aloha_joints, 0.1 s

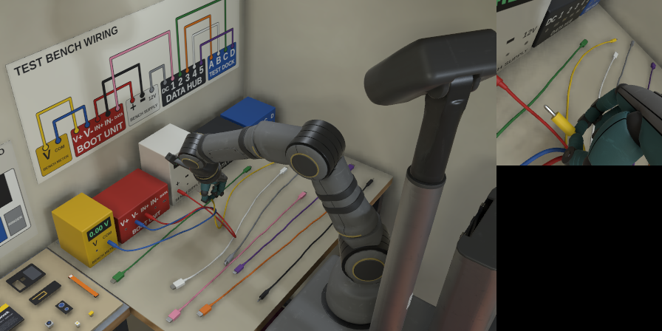R joints -35 21 -30 102 -17 61 109, 479 -3 76, 8 20 -98, -4 -98 -20, 0, tips 15 33 89, 16 44 91, 6 37 53. Torso joints 502. Base. Camera -226 787 995, 48 -64 -61, -79 -61 2
[-0.606, 0.369, -0.524, 1.780, -0.305, 1.067, 1.907, 0.00, 0.015, 0.033, 0.089, 0.016, 0.044, 0.091, 0.006, 0.037, 0.053, 0.502, 0.000, 0.000, 0.000]

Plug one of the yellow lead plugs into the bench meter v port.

[-0.609, 0.361, -0.525, 1.787, -0.309, 1.066, 1.910, 0.00, 0.017, 0.048, 0.079, 0.019, 0.030, 0.080, 0.006, 0.037, 0.054, 0.502, -0.008, 0.001, 0.000]
